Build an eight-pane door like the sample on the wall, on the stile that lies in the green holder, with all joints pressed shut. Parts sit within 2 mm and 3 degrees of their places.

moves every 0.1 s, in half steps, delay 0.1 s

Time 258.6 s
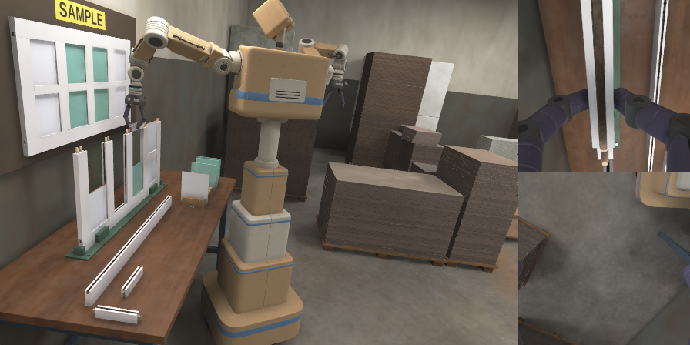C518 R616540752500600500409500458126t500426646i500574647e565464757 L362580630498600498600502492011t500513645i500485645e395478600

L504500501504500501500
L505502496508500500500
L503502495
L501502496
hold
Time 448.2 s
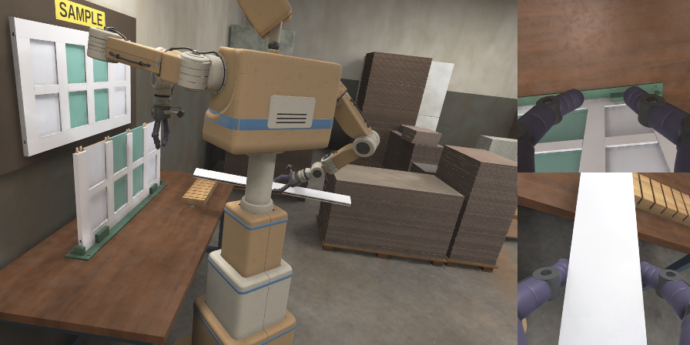C518 R533635626420552530511464593047t500469645i500532646e615559575 L415578554500600500483500401032t500524646i500476646e381496515

B500500463
B500500468
B500500473
B500500479
B500500486
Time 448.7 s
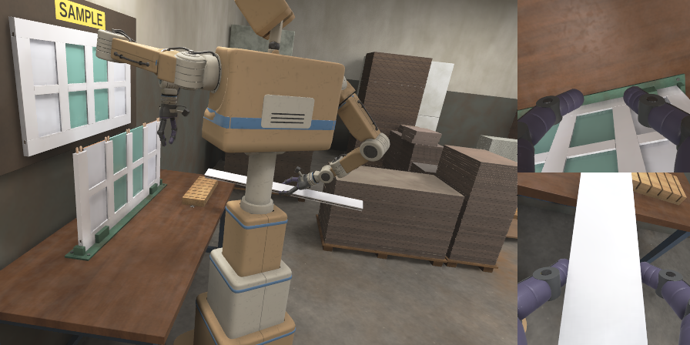C518 R544635623424552539522464591047t500469645i500532646e619559561 L417578565500600500472500404032t500524646i500476646e379496532

B500500492
hold
hold
R487492497506496498500
R472488495514490496500
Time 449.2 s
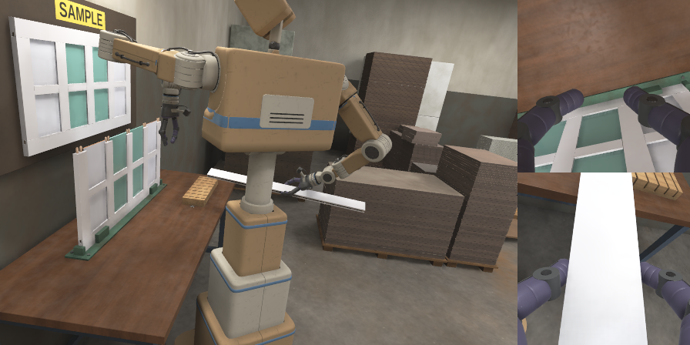C518 R545635622425552540523464590047t500469645i500532646e620559558 L418578567500600500470500405032t500524646i500476646e379496536

R447480493524482496500
R428472492531476494500
R417470491535474491500
R411468490537472490500
R411468490539472492500
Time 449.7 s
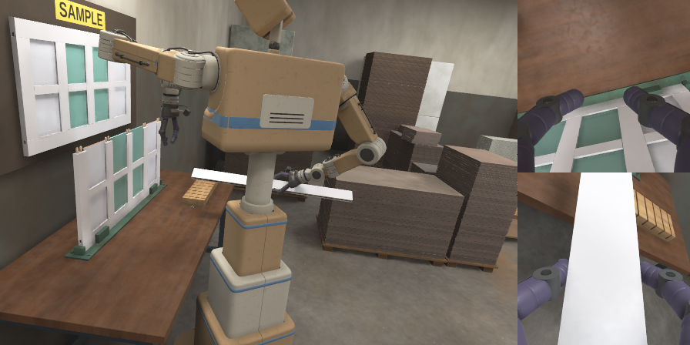C518 R528630621421547538504441581047t500468645i500532646e616563560 L418578567500600500470500405032t500524646i500476646e379496535

R413468490537472492500
R411468492537470492500
R411468492537470492500
R411468492539470492500
R413468492537472490500
